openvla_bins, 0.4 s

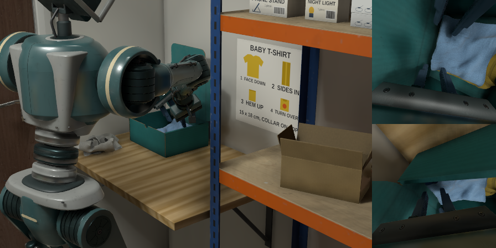R 10 -8 2139, 10 54 83, -85 49 -21, 31. L -54 -34 2216, 42 78 46, -68 61 -41, 30. Base. Camera 754, -1 -95 -31

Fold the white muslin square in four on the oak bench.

125 103 113 124 128 127 71 121 101 118 127 127 129 70 128 128 128
